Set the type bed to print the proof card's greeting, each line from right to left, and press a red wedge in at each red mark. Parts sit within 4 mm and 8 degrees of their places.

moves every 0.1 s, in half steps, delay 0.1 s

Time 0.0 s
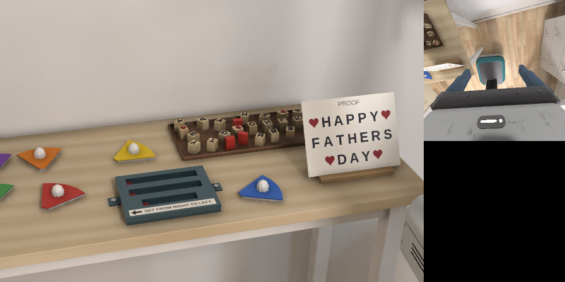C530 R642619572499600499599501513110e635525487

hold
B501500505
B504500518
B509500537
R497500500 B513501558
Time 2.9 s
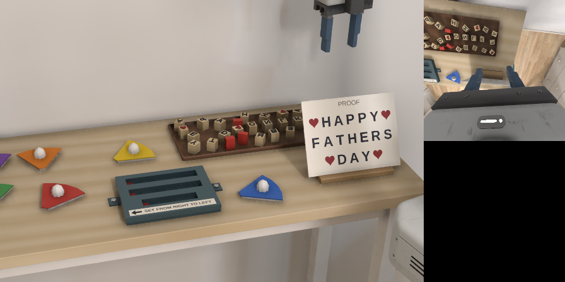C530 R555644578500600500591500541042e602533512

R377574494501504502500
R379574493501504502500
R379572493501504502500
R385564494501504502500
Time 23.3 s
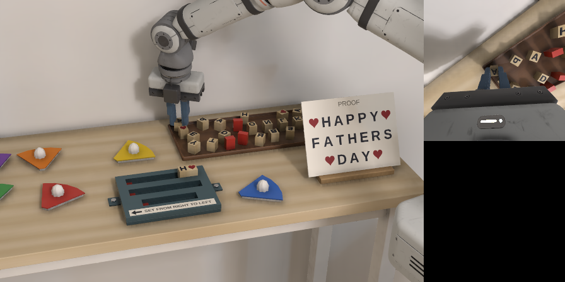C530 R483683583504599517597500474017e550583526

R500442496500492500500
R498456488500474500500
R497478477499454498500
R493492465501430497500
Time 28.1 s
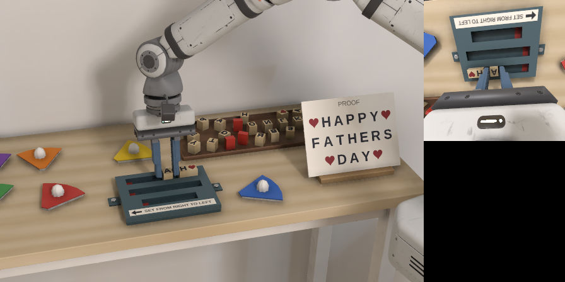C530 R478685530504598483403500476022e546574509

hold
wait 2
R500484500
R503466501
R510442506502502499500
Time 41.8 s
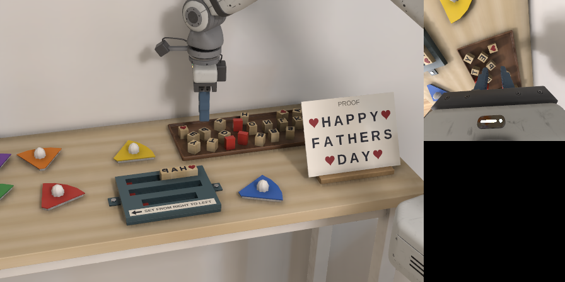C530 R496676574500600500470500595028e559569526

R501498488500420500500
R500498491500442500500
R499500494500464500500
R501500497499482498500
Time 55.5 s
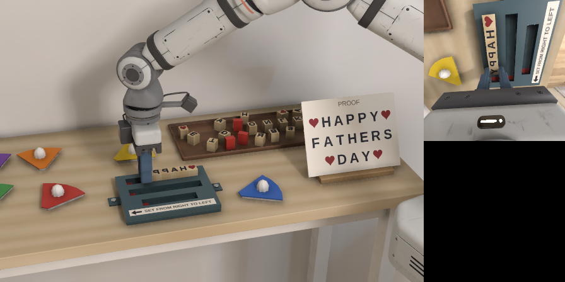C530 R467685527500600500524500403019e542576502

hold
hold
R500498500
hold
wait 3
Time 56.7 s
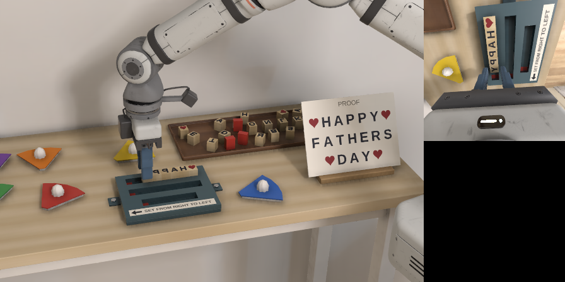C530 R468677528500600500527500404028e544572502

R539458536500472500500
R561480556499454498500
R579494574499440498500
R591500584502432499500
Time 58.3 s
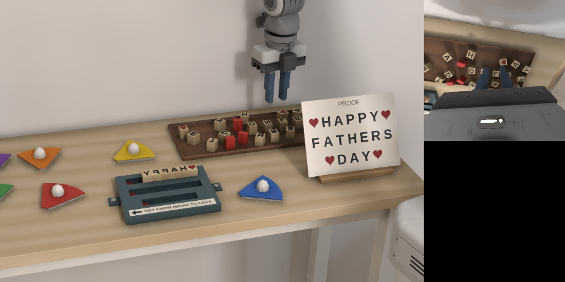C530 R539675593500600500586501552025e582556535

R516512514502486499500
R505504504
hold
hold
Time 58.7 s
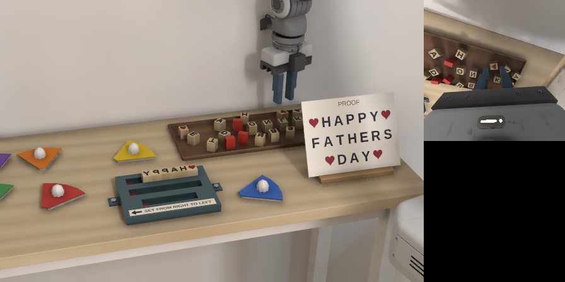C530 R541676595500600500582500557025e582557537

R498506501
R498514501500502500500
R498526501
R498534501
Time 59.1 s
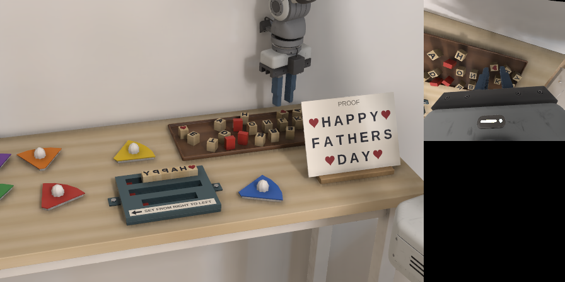C530 R540680595500600500583500556025e581559538

R497534499
R499528498
R500514500
hold
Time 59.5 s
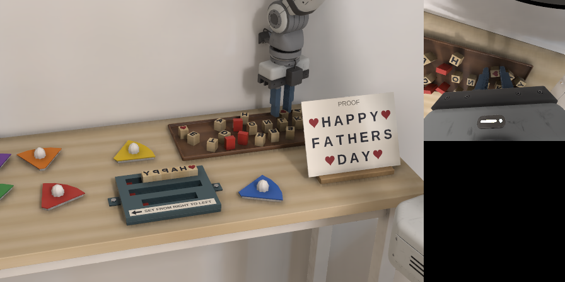C530 R540685595500600500583500556025e580562540

R500500500
hold
R500500500500500500475
hold
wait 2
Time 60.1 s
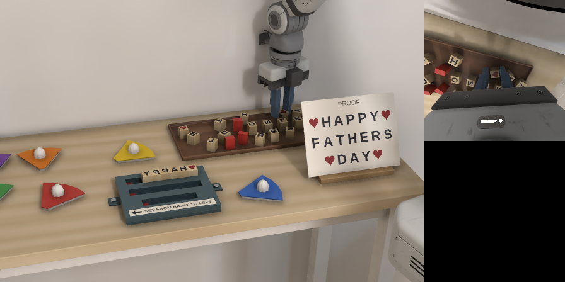C530 R540685595500600500583500556019e580562540

hold
hold
R502482499
R501464497
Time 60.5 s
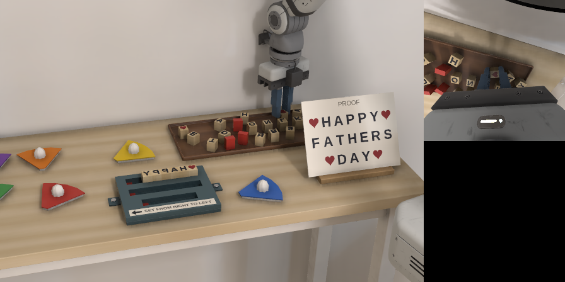C530 R540684595500600500583500556019e580562539

R497448495500498500500
R488442490500496500500
R466458470500486500500
R442482449500474500500
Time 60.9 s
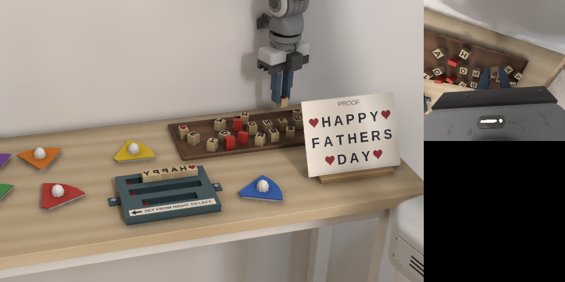C530 R537674592500600500580500560019e581556534

R419496427499464498500
R403498413500458500500
R398498407500454500500
R397500405500452500500
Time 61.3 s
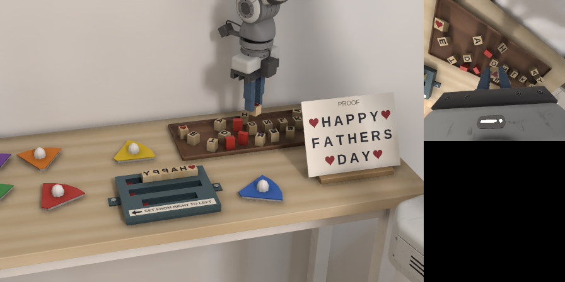C530 R517673574501600501558499582019e571556525

R396502408501454502500
R396500408505454502500
R396498408507454501500
R398498407507454501500
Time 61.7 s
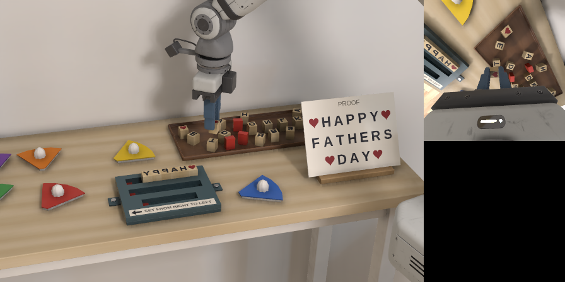C530 R491673552500600505522495598019e559559514

R399500408507454501500
R397500409509454500500
R401502414509456500500
R411504420508460498500
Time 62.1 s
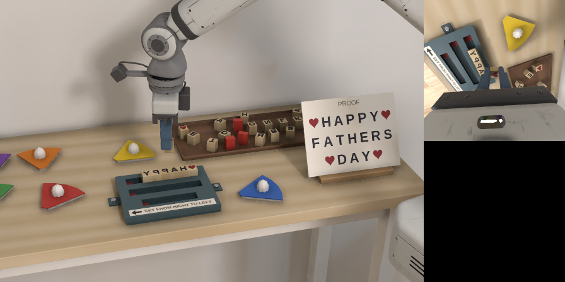C530 R472673535498599510492490599019e548566502

R434510442504472500500
R458516463502482499500
R483512484
R495504496
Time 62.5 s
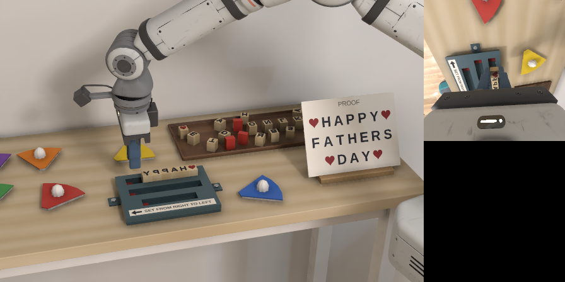C530 R462676526498599512476488596019e542573497

hold
hold
hold
R501514502499500503500
R502526504
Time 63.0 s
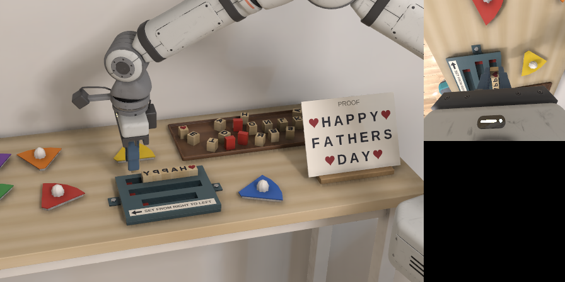C530 R462676526497599512476488596019e542573497

R501530502
R500522500
R502512499
R502506499
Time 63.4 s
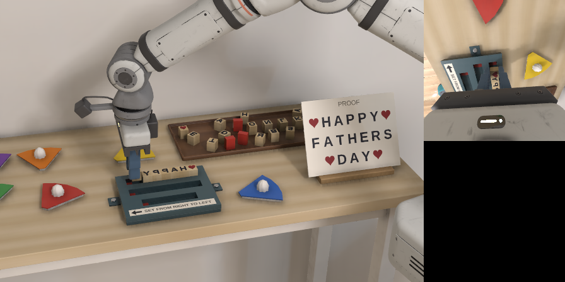C530 R462682526496599512476488596019e541575498

R501502497498500501500
R502502495
R504504498492500497500
R505510502485500497500
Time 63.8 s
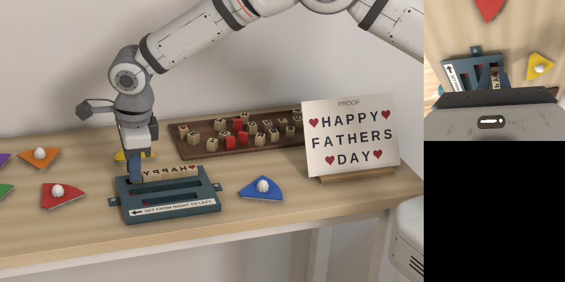C530 R462683526496600509476490597019e541575499

R505512502485500497500
R501508502487500497500
R501506502
hold
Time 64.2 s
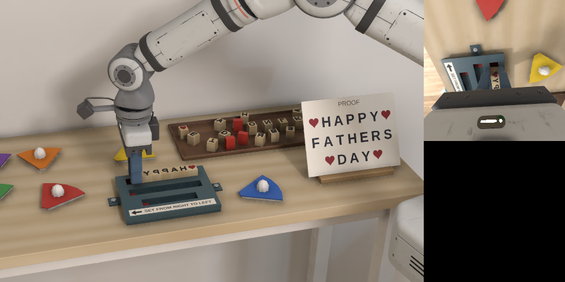C530 R463685526498600499476500597019e540579502

hold
R502502499500500500510
R502502499500500500509
hold
hold
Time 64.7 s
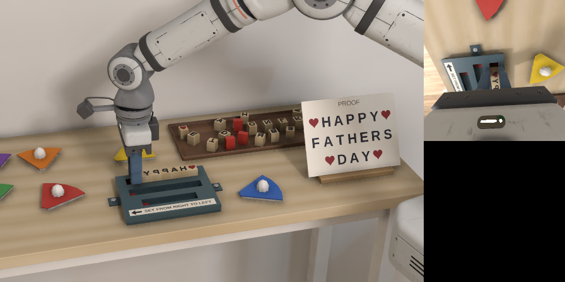C530 R463685526498600499476500597024e540579502

hold
hold
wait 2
R501484502
R501468502
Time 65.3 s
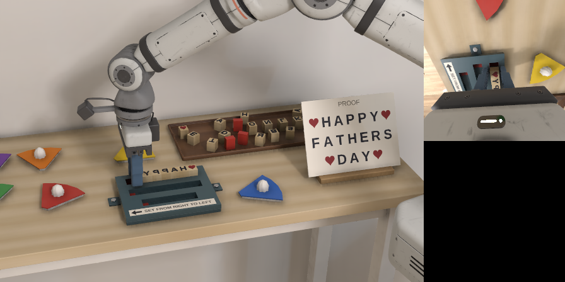C530 R463684526498600500476500597028e541578502

R507452505500502500500
R520446512500508500500
R544458529500518500500
R570480545499530498500
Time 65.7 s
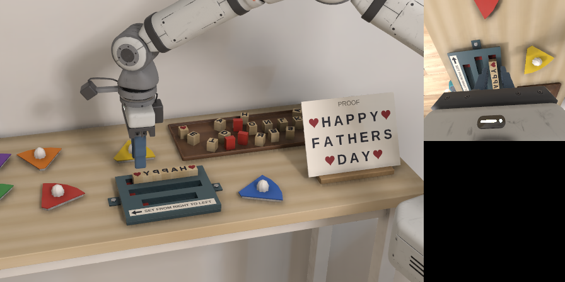C530 R468674529498600500483500599028e546570503

R592494560499538498500
R605498567500544500500
R611498571500546500500
R611500571499546498500
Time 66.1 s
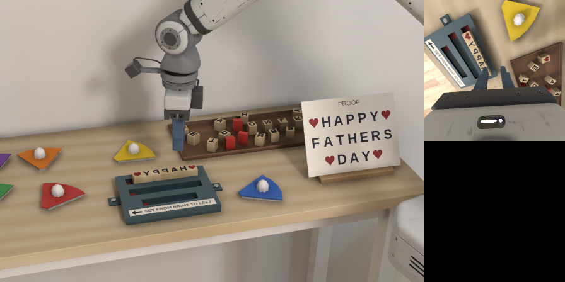C530 R490673543498600500515500599028e557559509

R609500572501546497500
R609500572501546497500
R610500569499546498500
R610500569500546500500
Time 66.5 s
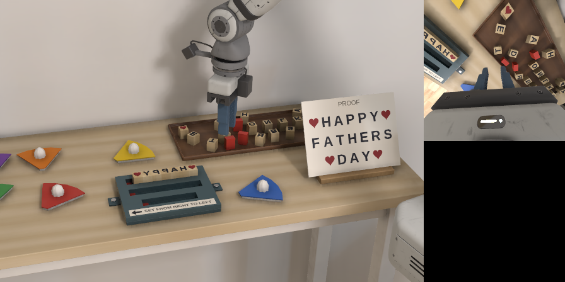C530 R514673559499600500548501588028e569552517

R609500572500546500500
R609498572499546498500
R609500572501546497500
R608500570501544497500
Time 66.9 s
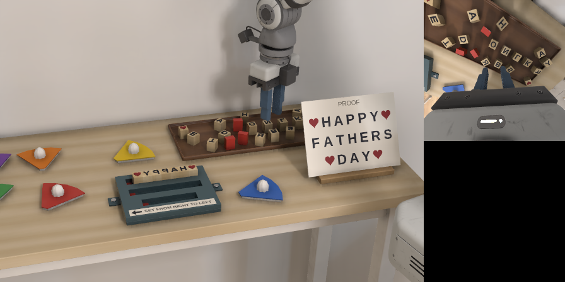C530 R541673576500600500578500563028e582548525

R603502564500542500500
R591506559500538500500
R567512542502528499500
R541516526501518497500
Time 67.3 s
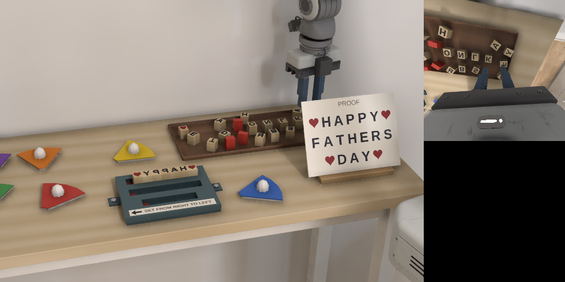C530 R557675586499600500590501543028e591548532

R519512510
R505504504500502500500
hold
hold
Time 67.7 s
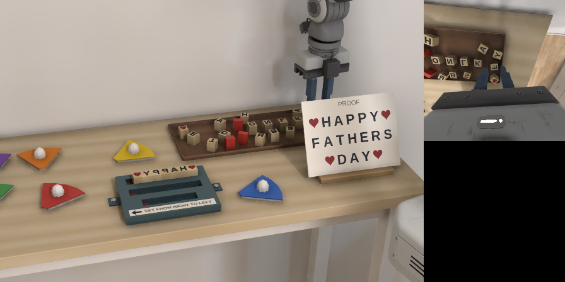C530 R559676588500600500592500539028e592549533

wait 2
R500506500
R500516500
R500528500
R500534500
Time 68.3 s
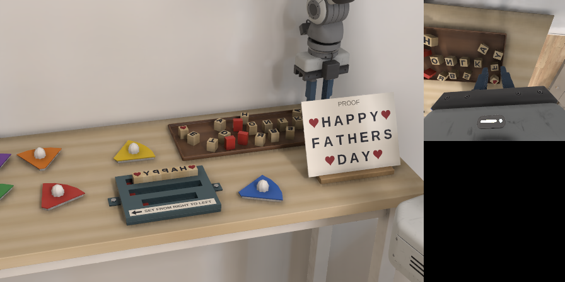C530 R559679588500600500592500539028e591551535

R500534500
R500528500
R501516497
hold
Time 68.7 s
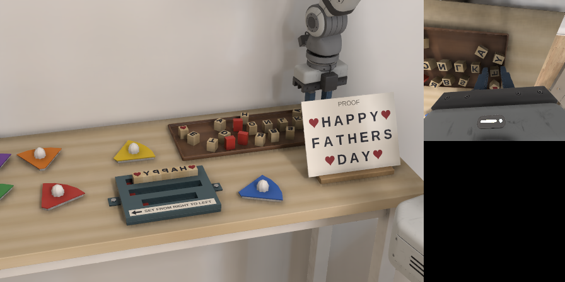C530 R559685588500600500592500539028e589554537

R500500500
hold
R500500500500502500472
hold
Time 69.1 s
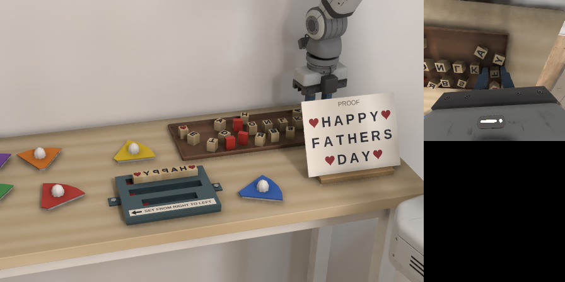C530 R559686588500600500592500539028e589554538

hold
hold
hold
hold
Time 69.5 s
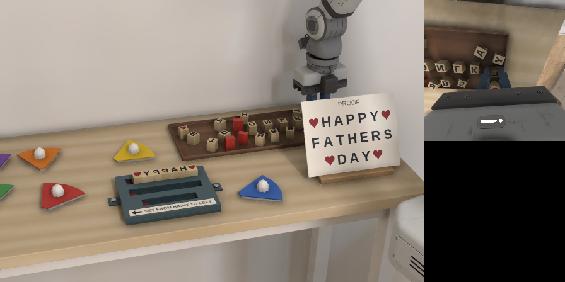C530 R559686588500600500592500539019e589554538

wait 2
R500486500
R500468500
R499450498500498500500
R494444492500496500500
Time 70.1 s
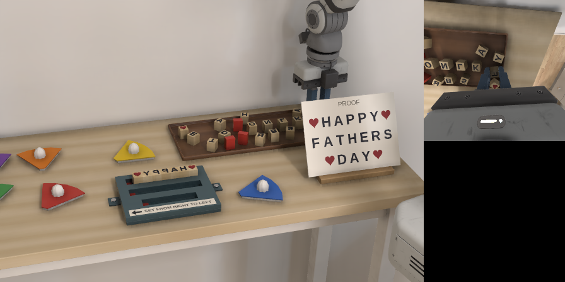C530 R559679588500600500592500539019e591550535

R476456476500486500500
R457478457500474500500
R434492437500460500500
R417498422500450500500
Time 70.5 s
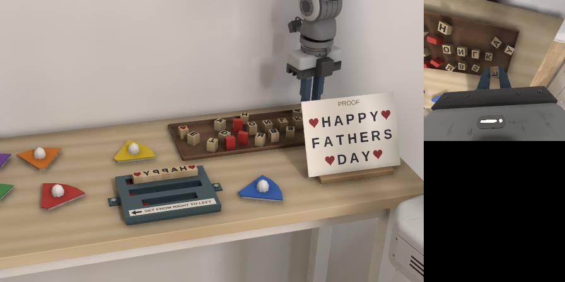C530 R550673579500600500583500556019e588546527

R409500412500446500500
R407500408500446500500
R406500409503444501500
R407500411505444502500
